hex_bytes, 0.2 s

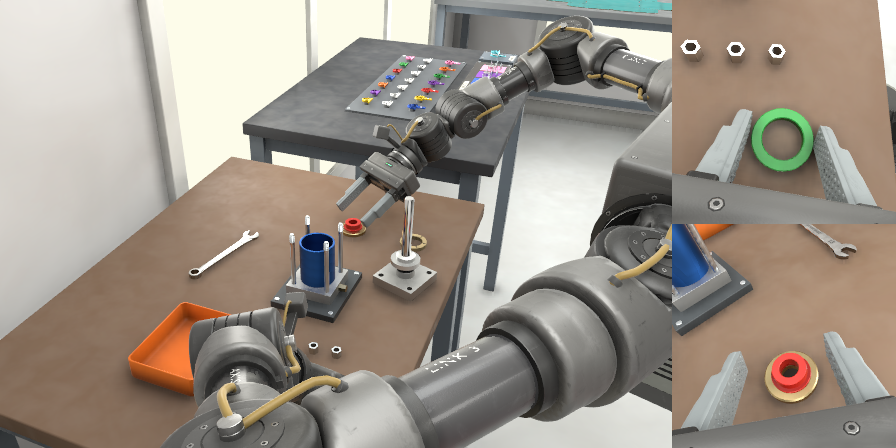R 35 617 1043, -70 50 -52, -60 0 80, 64. L -20 642 623, 32 74 59, 88 0 -47, 52. Base. Camera 658, 0 53 85, 100 0 0

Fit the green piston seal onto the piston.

8008008008008008006AA800800800800800800B14800800800
